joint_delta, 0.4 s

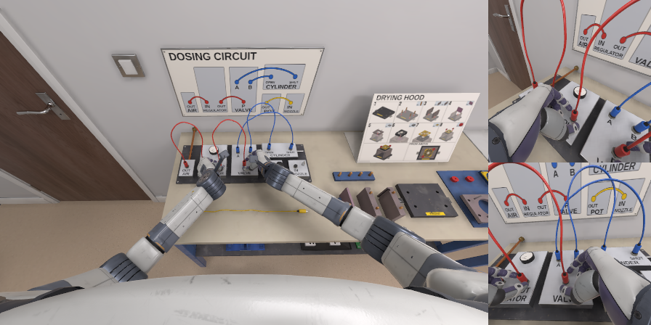R joints 29 21 -60 79 -2 -31 100, 600 -9 67, 22 62 -75, 96 -26 6, 15, tips 15 26 124, 15 69 125, 7 44 71, -10 41 62, -22 40 56. L joints 13 12 -38 86 -29 -58 120, 595 106 67, 54 -38 -75, -58 -82 0, 14, tips 15 -26 124, 15 -69 125, 6 -43 71, -10 -41 63, -22 -39 57. Torso joints 894. Base. Head 0 55. Camera 123 0 754, 57 0 -82, 0 -100 0

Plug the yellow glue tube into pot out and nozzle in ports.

R519594469644549395480499t500500500i500498500m500499503r500500503l500500502 L475569490640553405420499t500500500i500501500m500500502r500500502l500500502 B500500500
